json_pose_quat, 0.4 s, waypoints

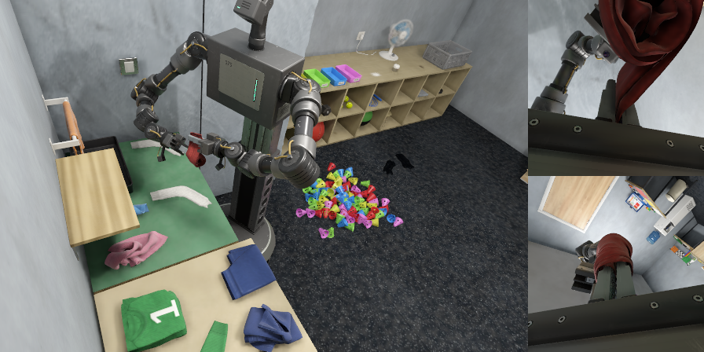R 388 -11 1152, -1 100 0, -64 0 -77, 5. L 369 -34 1217, 5 -99 -15, 95 0 32, 4. Base. Camera 1138 690 2058, -65 -32 -69, -56 81 15
{"right": {"position": [0.388, -0.011, 1.152], "rotation": [0.665, -0.665, 0.238, 0.243], "gripper": 0.005}, "left": {"position": [0.369, -0.034, 1.217], "rotation": [0.539, 0.606, 0.458, -0.364], "gripper": 0.004}, "base": [0.000, 0.000, 0.000]}

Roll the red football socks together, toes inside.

{"right": {"position": [0.389, -0.011, 1.151], "rotation": [0.664, -0.665, 0.241, 0.243], "gripper": 0.000}, "left": {"position": [0.357, -0.033, 1.206], "rotation": [0.596, 0.645, 0.381, -0.290], "gripper": 0.000}}
